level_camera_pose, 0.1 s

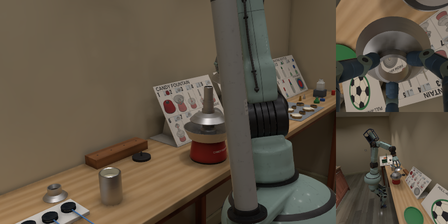R 240 214 1388, 2 96 28, -89 -11 44, 38, tips 0 -25 145, 25 14 146, -24 14 146. Base. Camera 1369, -1 27 96, 100 3 0
R560553597502596528411489544038t500500500i500500500m500500500 B500500500

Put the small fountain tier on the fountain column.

R553550587500598520408492539024t500531483i460478470m539478470
